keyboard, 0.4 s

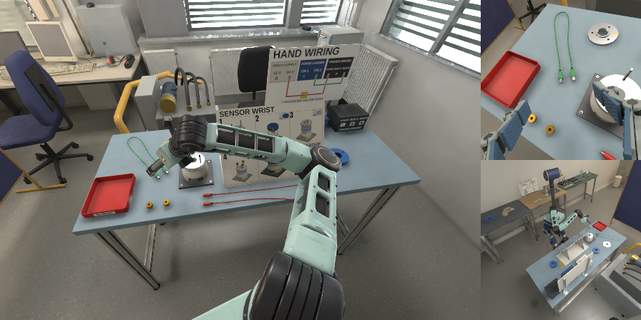R -250 504 498, -50 76 42, 64 0 77, 105. Base. Camera 668, 0 70 71, 100 0 0

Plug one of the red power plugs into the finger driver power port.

> d66 f18 s28 i1 q16 j1 x69
